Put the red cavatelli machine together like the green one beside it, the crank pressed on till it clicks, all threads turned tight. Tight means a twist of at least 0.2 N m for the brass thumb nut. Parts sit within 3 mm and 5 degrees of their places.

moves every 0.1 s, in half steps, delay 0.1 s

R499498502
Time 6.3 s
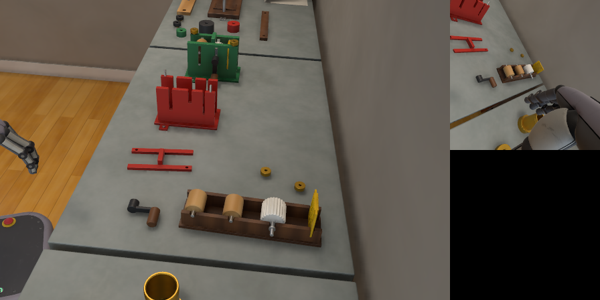C540 R414614369500600500597500526081t513490603i518589604m503590605r489590602e366552426

R503498514
R511498528
R516498543
R518498551
R516498543
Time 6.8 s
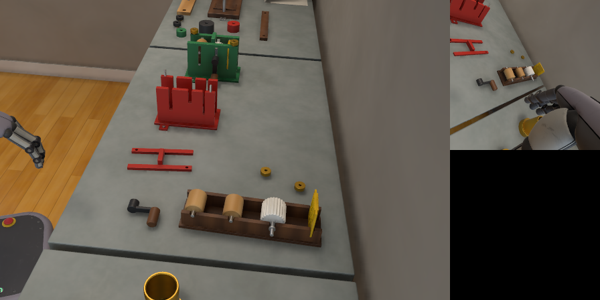C540 R416614373500600500597500526081t513490603i518589604m503590605r489590602e366551429

hold
hold
hold
hold
hold
hold
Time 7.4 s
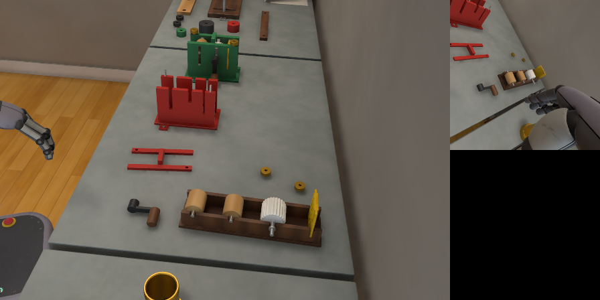C540 R418614377500600500597500526081t513490603i518589604m503590605r489590602e366551433

R499498504
R497496505
hold
hold
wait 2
B501496503
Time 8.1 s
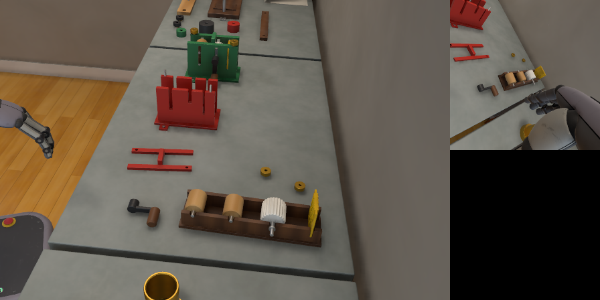C540 R418614378500600500597500526081t513490603i518589604m503590605r489590602e366551433

B505487510
B511475519
B517464528
B521455535
B524449540
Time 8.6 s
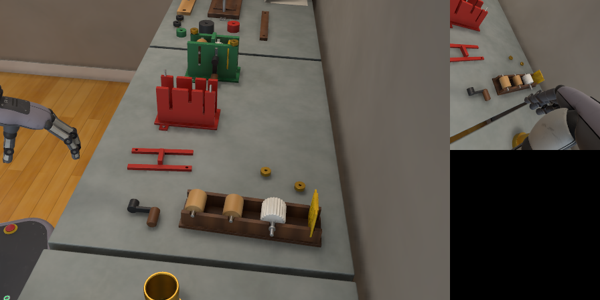C540 R432613376500600500595500533081t513490603i518589604m503590605r489590602e375551429

B525445543
B525445543
B524448541
B522453537
B518461531
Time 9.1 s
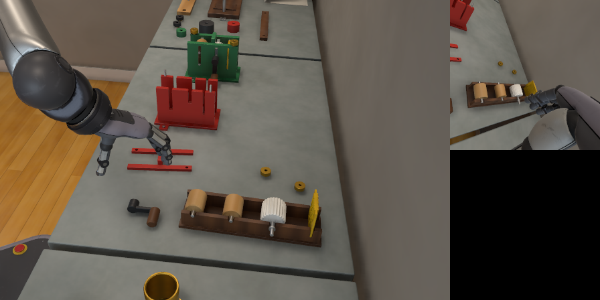C540 R468614373500600500588500547081t513490603i518589604m503590605r489590602e402551417

B513471523
B507483514
hold
hold
hold
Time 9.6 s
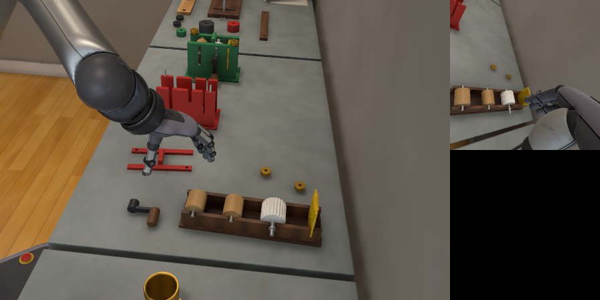C540 R482614375500600500585500552081t513490603i518589604m503590605r489590602e416551414

hold
hold
hold
hold
hold
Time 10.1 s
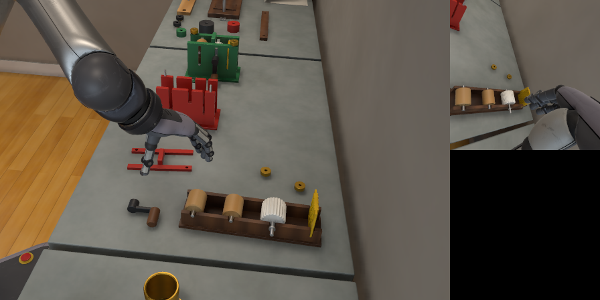C540 R481614374500600500585500552081t513490603i518589604m503590605r489590602e416551413

hold
hold
R501498526
R503498552
R506498572
R506498574
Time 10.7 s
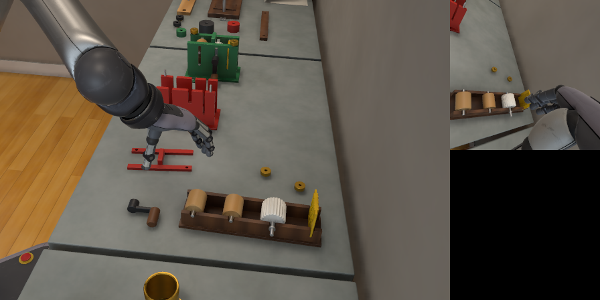C540 R482613379500600500585500552081t513490603i518589604m503590605r489590602e415550416

R503500554
hold
hold
hold
hold
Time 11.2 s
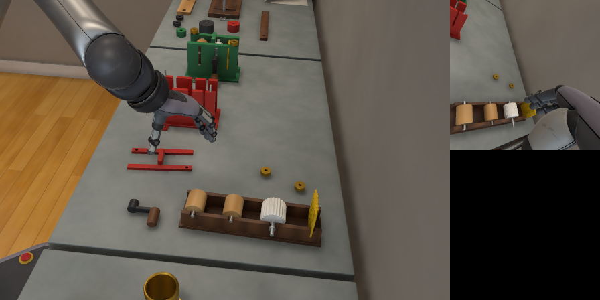C540 R482614387500600500585500552081t513490603i518589604m503590605r489590602e413550422

hold
R496500504500498504500
R488508507502496508500
R479516511503494514500
R469524514505492522500e503500488
R459530518504488530500e503498482
R449534521506484538500e501496474
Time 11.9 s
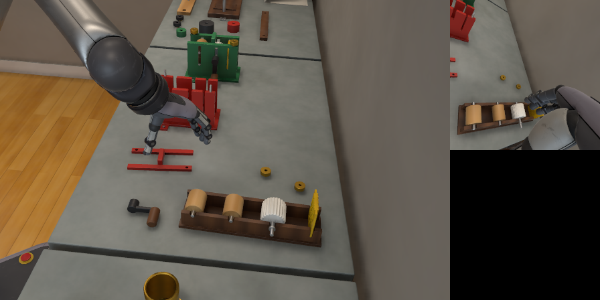C540 R480616388493600501584505555081t513490603i518589604m503590605r489590602e413551422

R437538521506480544500e504496472
R427538520503478550500e504496468
R419534518501474556500e502496464
R411528513499472562500e502498460
R407522507494470566500e504500456
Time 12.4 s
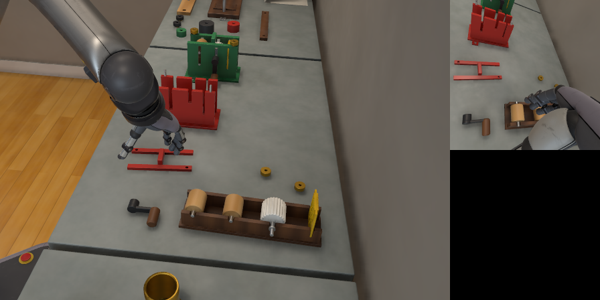C540 R466624392462593501570528566081t513490603i518589604m503590605r489590602e413550416

R406514499488466567500e504500454
R408506489480462569500e505500452
R415498479472460567500e505502450
R429492472463458562500e505506450
R450488467455454556500e507510448
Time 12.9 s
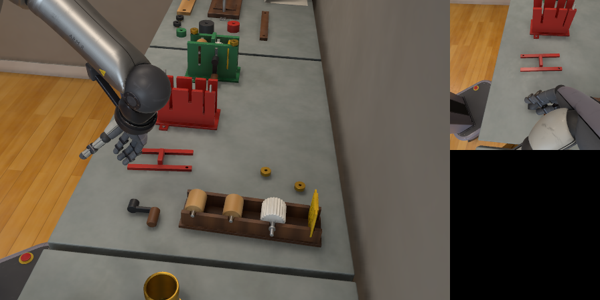C540 R446626391426565481532559574081t513490603i518589604m503590605r489590602e414549407

R476486471444450543500e511514449
R505486482437446525500e515516451
R536486498432442502500e517518453
R561482513431442478500e517520453
R583474527434446454500e517522453
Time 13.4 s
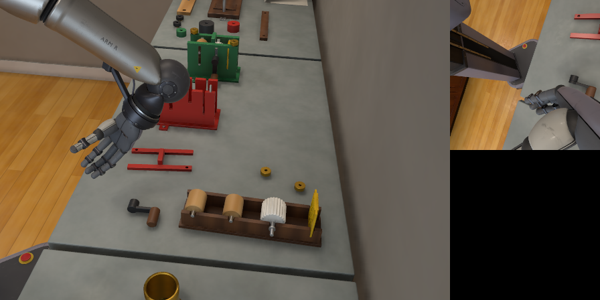C540 R442623385427527437490587549081t513490603i518589604m503590605r489590602e416552397

R598462539442452431500e515524453
R607456552457462412500e515528451
R609462566477476399500e521538443
R606480574506496392500e530556432
R598502575532516396500e536572422
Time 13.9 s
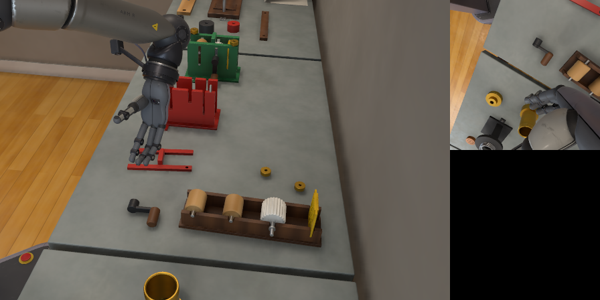C540 R462616392462522410524596514081t513490603i518589604m503590605r489590602e419557387

R590512569553532403500e536586420
R581510558565544413500e530592422
R576500544570552424500e522594425
R571490528572556432500e514590433
R565480512571558440500e505586438
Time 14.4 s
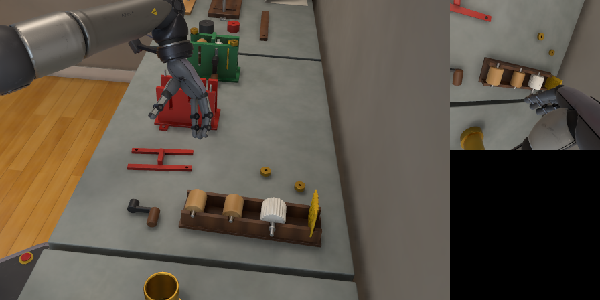C540 R481619406475569432581554525081t513490603i518589604m503590605r489590602e426573372

R558472497567556448500e499580446
R553470487561554455500e495570454
R545470478554550461500e492564460
R537472474546544468500e492554468
R529476474537536474500e491544473
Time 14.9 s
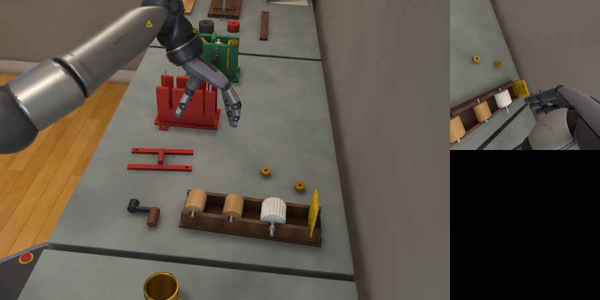C540 R494615407489597479599512504081t513490603i518589604m503590605r489590602e426588361

R521480477527528481500e493534482
R513486483519520487500
R507492490
hold
hold
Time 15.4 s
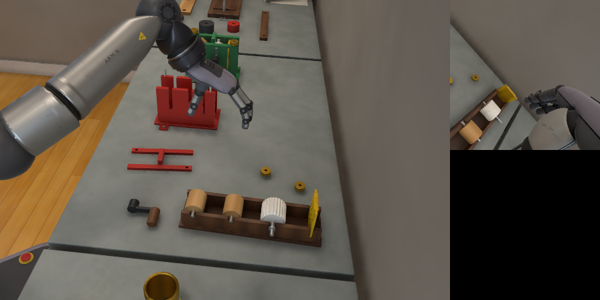C540 R499611403499600500599500486081t513490603i518589604m503590605r489590602e425595358

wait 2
Rr500497501
Ri501500500m501500500r500480500
R498498502i502500500r501451484
Rm502500500r502448462
Rr502465456
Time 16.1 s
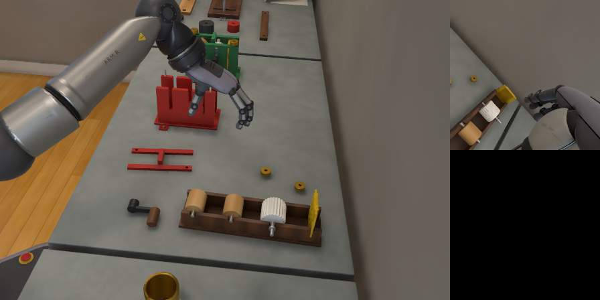C540 R499611403500600500599500485081t513490603i519589604m504590605r490568602e425595358

Rr501489471
Rr501499488
Rr500500495
R500504502t500505501i500491501m500494500r500500496
R502522502t500512501i500485501m500488500
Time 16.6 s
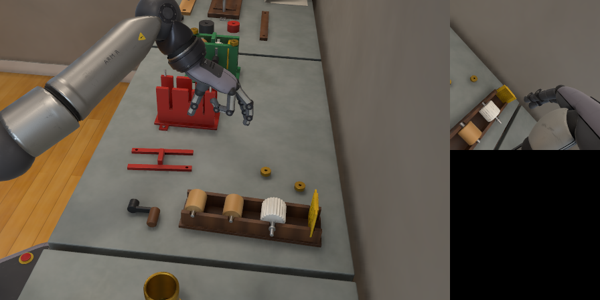C540 R499611403500600500599500485081t513489603i520589604m505590605r492533559e425595358

R508550500m500488500
R514582499t500512500i500496500m500489500
R518608499t500505500i500497500m500495500
R520628499i500499500m500499500
R520636499t500511500i500492500m500495500r500501498
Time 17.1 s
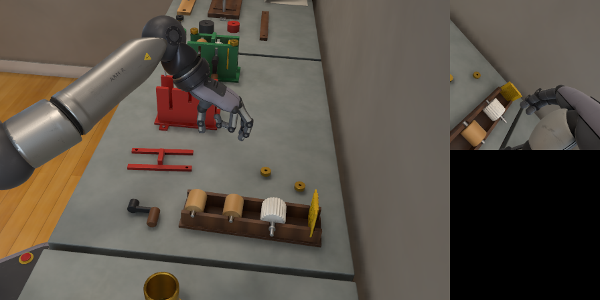C540 R501623403500600500599500485059t513504604i520575605m505575605r491533556e425599356

R520636499t500502500i501500500m500499500r500500499
R520626499i501500500m500498500
R516602499i500502500r500500501
R512576501
R506544500
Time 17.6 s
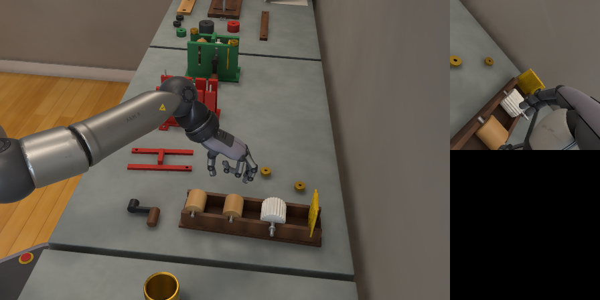C540 R505649403500600500599500485053t513507604i520573605m505573605r491534555e425604356

hold
hold
hold
hold
R506518500500498500500
R512540501
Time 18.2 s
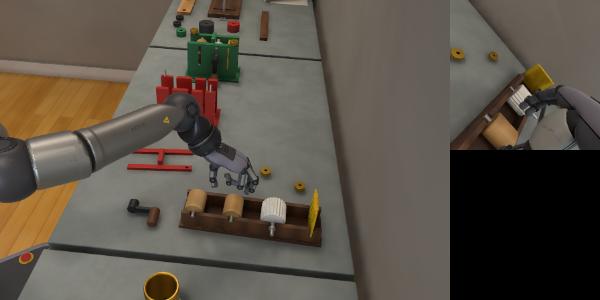C540 R506655402500600500599500485054t513506604i520573605m505573605r491534556e426604356

R512554501
R510558501
R504552500500500498500
R500544500
R498530500
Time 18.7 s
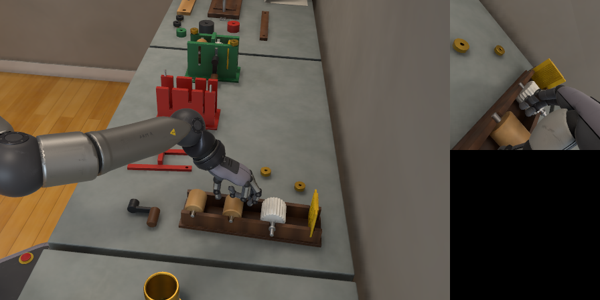C540 R509664402500600500599500486054t513506604i520573605m505573605r491534556e428604359

hold
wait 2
R500498502
hold
hold
R498498502t500505500i500495500m500495500
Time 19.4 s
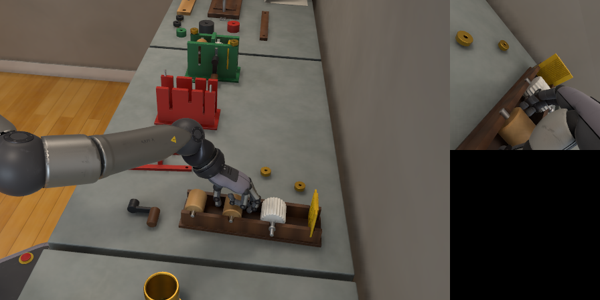C540 R509668402500600500599500486054t513506604i520573605m505573605r491534556e428604359

hold
Rt500505500m500495500
Rt500505500i500495500m500495500
Rt500504500i500495500m500495500
Rt500504500i500495500m500495500
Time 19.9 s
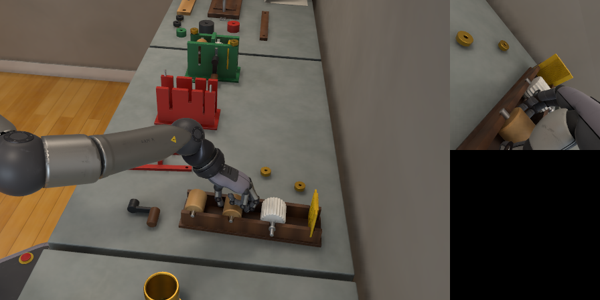C540 R509668402500600500599500486042t513512604i520566605m505566605r491534556e428604359

Rt500504500i500495500m500495500
Rt500499500i500495500m500495500
Rt500504499i500498499m500498499
Rt501513498i499495499m500495498r500500498
Rt501522495i499492498m500492497
Rt502522495i499490498m500491497r500500497
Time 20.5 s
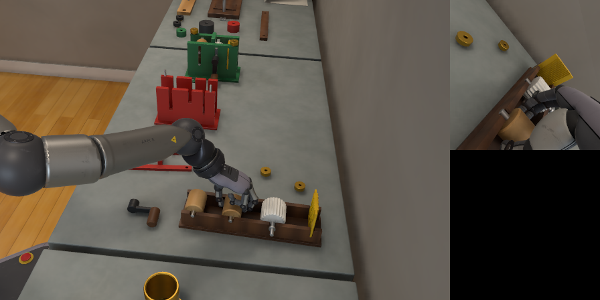C540 R509668402500600500599500486036t513514604i520562605m505562605r491534555e428604359

R498486502t501522495i499489498m500489497
R498468502i499488498r500500498
R498446502m499489497r500500498
R498432504t502522495i499489498r500500498
R491426520500500498500
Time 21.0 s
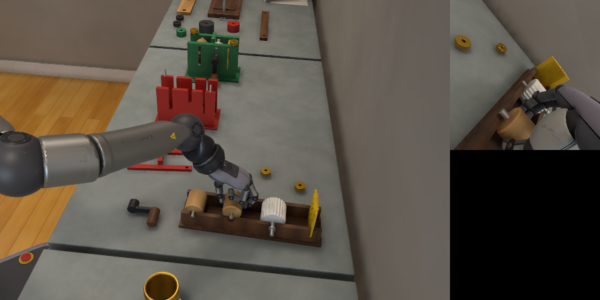C540 R509664402500600500599500486034t512515604i520562605m506562605r491534552e428604358

R482426541500500496500r500500498
R470432570498498494500
R459442598497498490500
R447454621497498488500r500501498e528458540
R440466639499498486500
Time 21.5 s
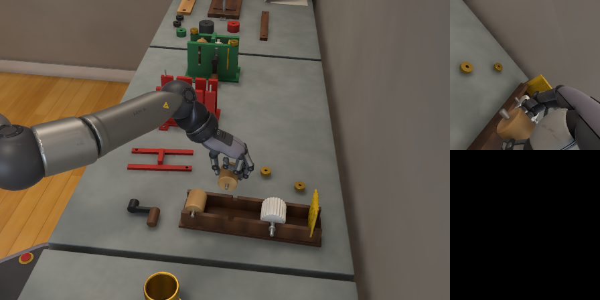C540 R505651412504600500599496486034t513515604i520562605m505562605r491534549e428600360

R436472651499498484500
R431476657499498484500
R431476659499498484500r500501499
R429478658499498484500e539440622
R429478656499498484500e533450634
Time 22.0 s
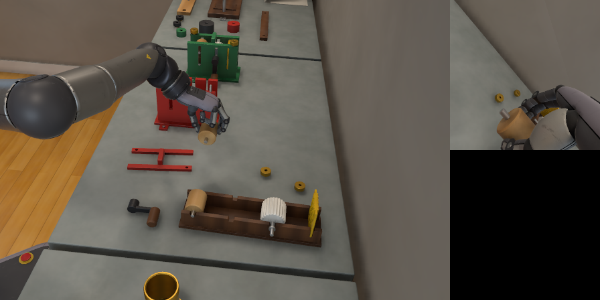C540 R493644441515599498598485487034t513515604i520562605m505562605r491535548e436587375

R429476656499496484500e524458644
R429476656499496484500e514464649
R427476656499498486500e504472654
R427480656499498486500e491482658
R428486654499498486500e481494657
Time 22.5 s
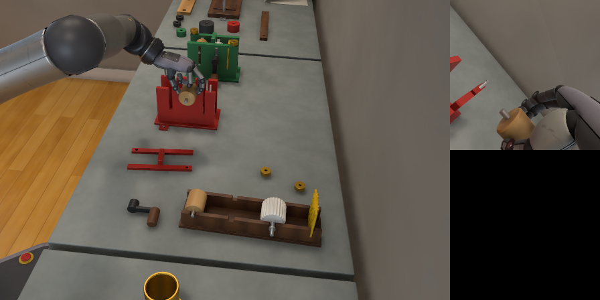C540 R480640472526597497596474489034t513515604i520562605m505562605r491536547e441578405

R437502633499496486500e477506637
R453522598e482518605
R471532559500498494500
hold
hold
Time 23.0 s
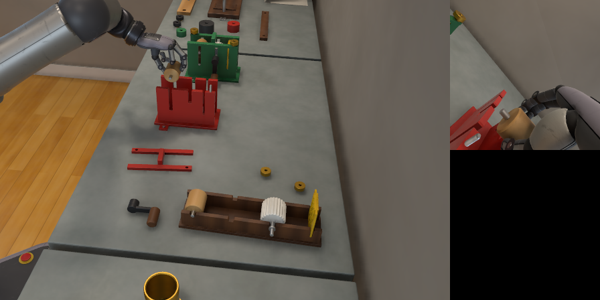C540 R469641497533594496594467491034t513515604i520562605m505562605r491536547e438579430

hold
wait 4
R498498498
hold
hold
hold
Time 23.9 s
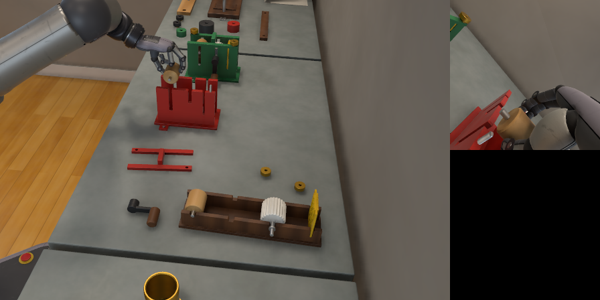C540 R468643498534594497594466491034t513515604i520562605m505562605r491536547e438580431

R498510500
R498524500
R498534500
R498538502
R498538502
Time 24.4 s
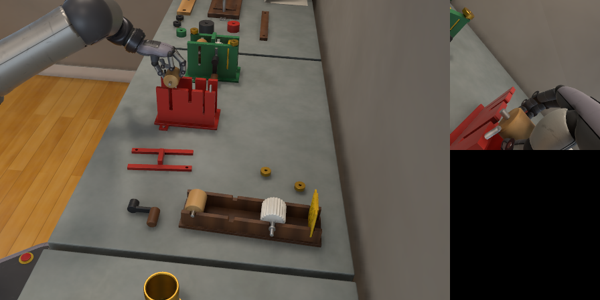C540 R469647498534594497594466491034t513515604i520562605m505562605r491536547e438581432

R498538500
R498538500
R496538500
R496540500e505526512
R498538500e505526510
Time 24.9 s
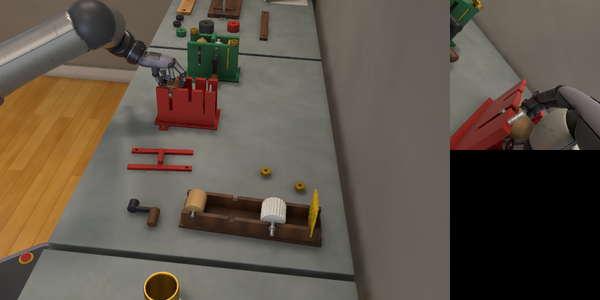C540 R468655498534594497594466491034t513515604i520562605m505562605r491536547e439585435

R498540500e505528510
R498538500
R498538500
R498534500
R498524500
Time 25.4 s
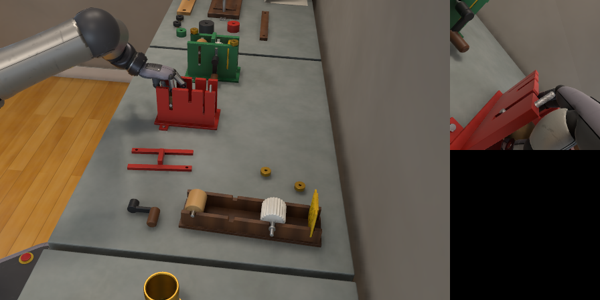C540 R468663498534594497594466491034t513515604i520562605m505562605r491536547e439590437

hold
hold
hold
Rt501517497i499492498m500492498
Rt500506499i500497499m500497499
Rt500499500i500501500m500501500
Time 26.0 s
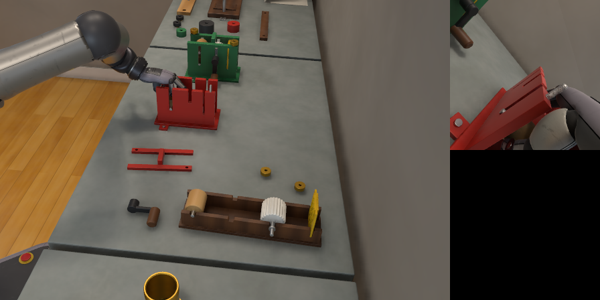C540 R468666498534594497594466491034t513515604i520562605m505562605r491536547e440592438

Rt500498500i500502500m500502500
Rt500497500i500503500m500503500
Rt500496500i500504500m500504500
Rt500489500i500512500m500511500r500499504
Rt500488500i500514500m500514500r500498505
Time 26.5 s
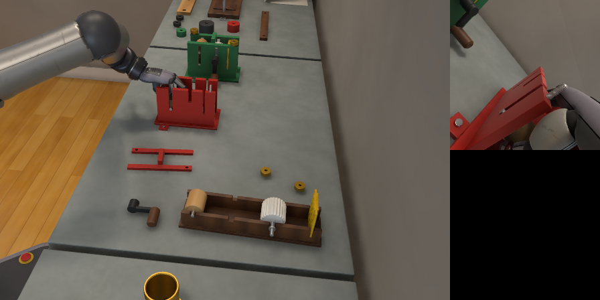C540 R468666498534594497594466491043t512511604i520566605m505566605r491536547e440592438

Ri500511500m500511500r500498506
Rr500499505
hold
Rr500500502
hold
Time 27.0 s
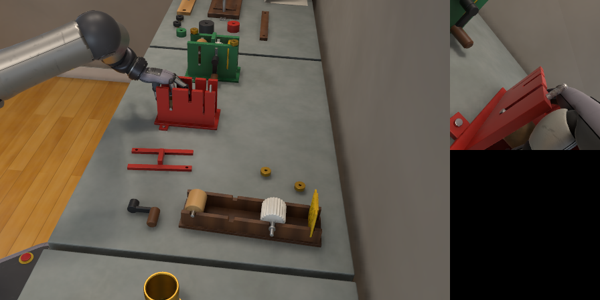C540 R468666498534594497594466491066t512500605i520579606m505578605r491534554e440592438

Rr500500501
R496494500
R492478502
R486460501
R484444501
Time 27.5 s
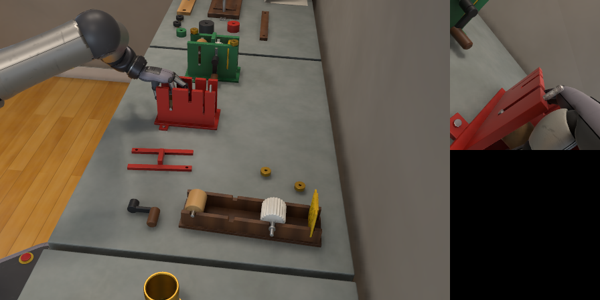C540 R468664498534594497594466491066t512499604i520579606m505578605r491534555e439591437

R484436501e495468488
R490432501e495468484
R494430500e495468482
R500426496e493464478
R505424488e496462470
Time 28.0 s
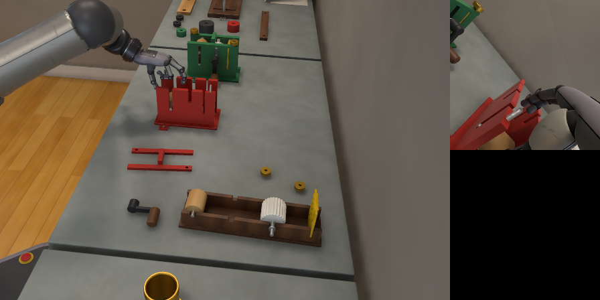C540 R466651498534594497594466491066t512499604i520579606m505578605r491534555e438585435

R516424471500502502500e501464452
R531430450500502504500
R548450423500502508500
R561472401499502510500
R572496384501502512500e517504375
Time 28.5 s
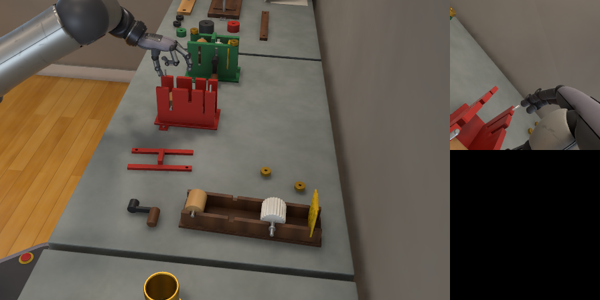C540 R472638489531595497594469490066t512499604i520579606m505578605r491534555e439577424

R579512372501502512500e515518369
R581522366501502512500e509530366
R583528364501502514500e501534370
R581528364501502514500e493540377
R583528364501502514500e486542385
